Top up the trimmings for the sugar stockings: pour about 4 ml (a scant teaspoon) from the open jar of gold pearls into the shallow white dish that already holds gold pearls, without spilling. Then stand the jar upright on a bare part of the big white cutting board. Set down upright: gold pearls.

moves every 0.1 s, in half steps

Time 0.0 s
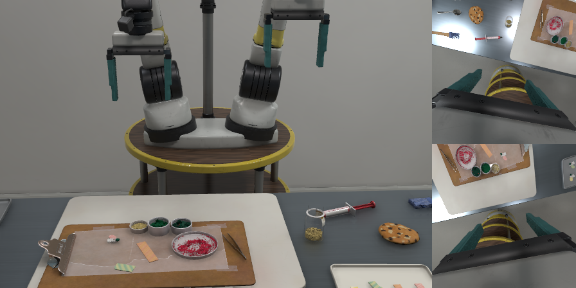C521 R457580530500600500400500495110e444498617 L545561534500600500400500495110e550498622

R500498502 L500498502
R514504494502502498500
R534512481506508496497
R557520465510512494500 L500500502
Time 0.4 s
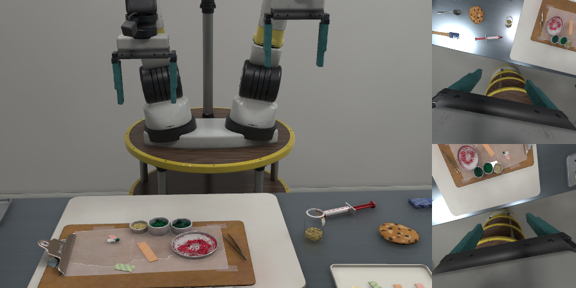C521 R462582527502600503400502499110e445499612 L545561534500600500400500495110e550498622

R575526453512516492494
R585530448514518490500
R587530450516518488493
R587530450516518488500
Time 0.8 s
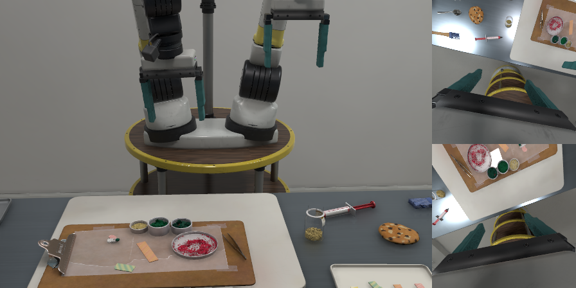C521 R479588517509599513401508511102e451504592 L545561534500600500400500495110e550498622

R587530450516520488497
R587532450516522488500
R587532450516522488497
R585532450518522486500
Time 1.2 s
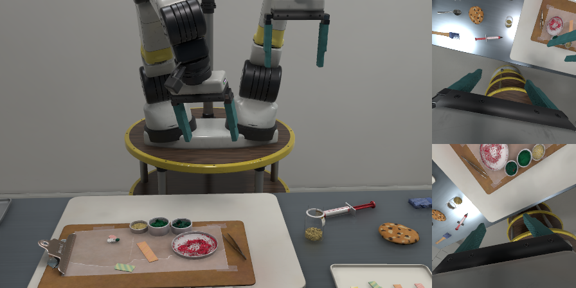C521 R501596504521594526406513531096e459515572 L545561534500600500400500495110e550498622

R585534452520524484497
R585534454520526484500
R581534456520526484497
R575534459520526484500
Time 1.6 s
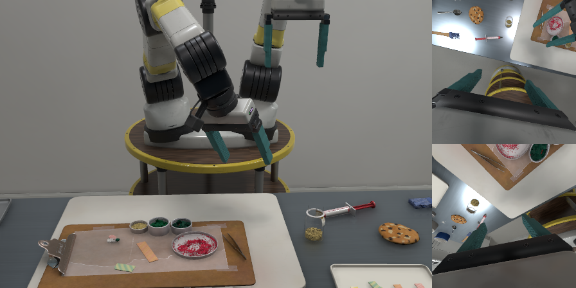C521 R519603493537586535415516551090e467532555 L545561534500600500400500495110e550498622

R571532463520528484497
R567530467520528484500
R561528469520526484497
R555528473520526484500
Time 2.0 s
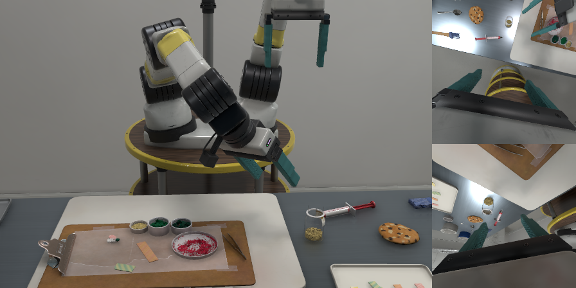C521 R534610485553575539429514569084e472550544 L545561534500600500400500495110e550498622

R548526477522528484497
R542526483522528484500
R536526487520526486497
R530524491520526486500
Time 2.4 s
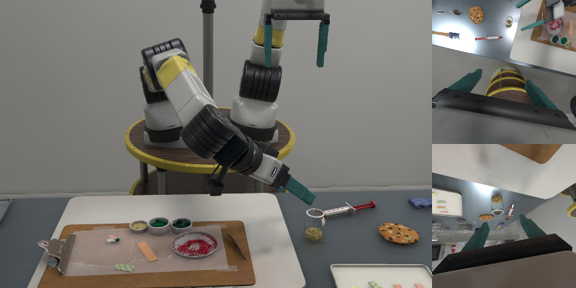C521 R542616482567564539444509582078e472561539 L545561534500600500400500495110e550498622

R526522493520526484500
R518518496518524486500
R512512500514518490500
R506506502508510494500
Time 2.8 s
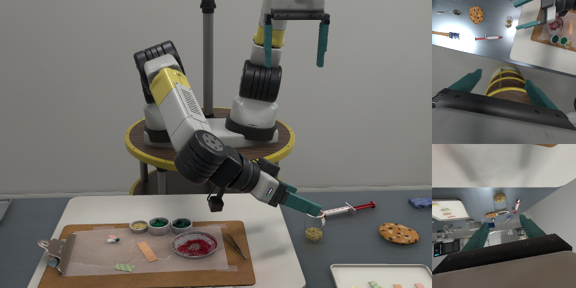C521 R547620480578551535459501591078e468562538 L545561534500600500400500495110e550498622

R502502504504504498497
R498500502500502500497
R498498502498500500497
hold
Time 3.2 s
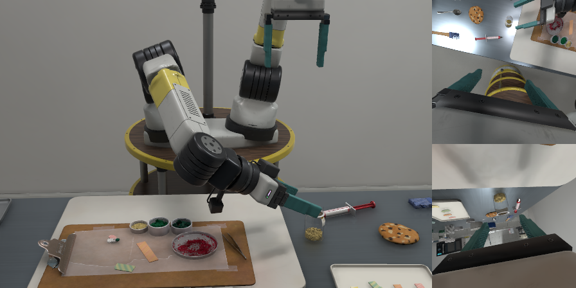C521 R547620480580550534461500592076e467562538 L545561534500600500400500495110e550498622

R500498504500500500497
hold
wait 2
R498500502
R500502502
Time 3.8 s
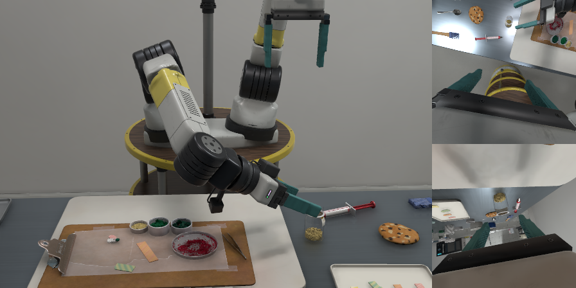C521 R547620480580550534461500592075e467562538 L545561534500600500400500495110e550498622

R508514506
R518528510500500500497
R524540512
R526544512
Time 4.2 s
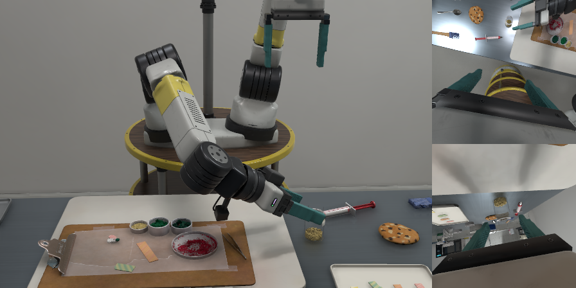C521 R550625481580550534461500592075e469564537 L545561534500600500400500495110e550498622

R526546514
R524544514500500500482
R518532510
R510520506
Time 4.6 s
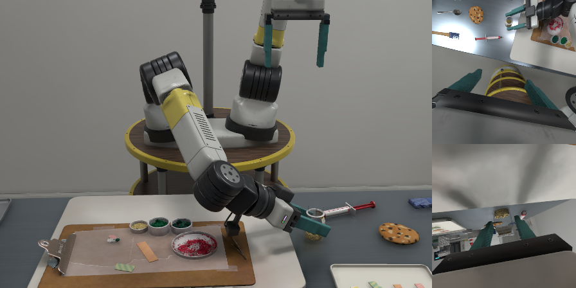C521 R556636484579550534461499592054e471569536 L545561534500600500400500495110e550498622

R504506504
R500500504
hold
R498498502500500500460
R498498502500500500460
R498498502498500500460
